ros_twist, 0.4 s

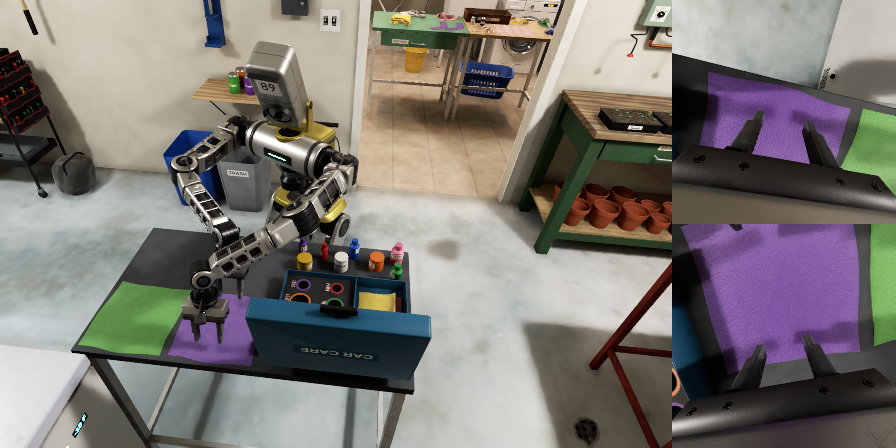R 488 105 52, 20 10 -97, 46 -89 0, 52. L 633 165 52, 20 10 -97, 46 -89 0, 55. Base. Camera 1013 792 1040, -65 -40 -65, -55 84 4

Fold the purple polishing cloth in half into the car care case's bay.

right_twist: {linear: {x: 0.001, y: -0.001, z: -0.067}, angular: {x: 0.00, y: 0.00, z: 0.00}}
right_gripper: {position: 0.052}
left_twist: {linear: {x: -0.001, y: 0.002, z: -0.067}, angular: {x: 0.00, y: 0.00, z: 0.00}}
left_gripper: {position: 0.055}
cmd_vel: {linear: {x: 0.000, y: 0.000}, angular: {z: 0.000}}
